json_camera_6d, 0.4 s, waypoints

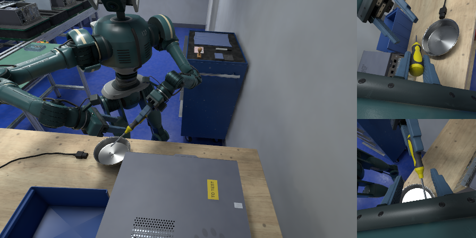R -221 21 678, 58 16 80, 62 55 -56, 57. L -151 1 724, -65 75 -11, -2 13 99, 24. Camera 1576, 4 -74 -68
{"right": {"position": [-0.221, 0.021, 0.678], "rotation": [0.526, -0.822, -0.217, 0.621, 0.546, -0.563], "gripper": 0.057}, "left": {"position": [-0.151, 0.001, 0.724], "rotation": [-0.762, -0.644, 0.066, -0.024, 0.130, 0.991], "gripper": 0.024}}

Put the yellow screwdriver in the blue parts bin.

{"right": {"position": [-0.201, 0.027, 0.694], "rotation": [0.526, -0.822, -0.217, 0.621, 0.546, -0.563], "gripper": 0.044}, "left": {"position": [-0.151, 0.001, 0.724], "rotation": [-0.762, -0.644, 0.066, -0.024, 0.130, 0.991], "gripper": 0.000}}
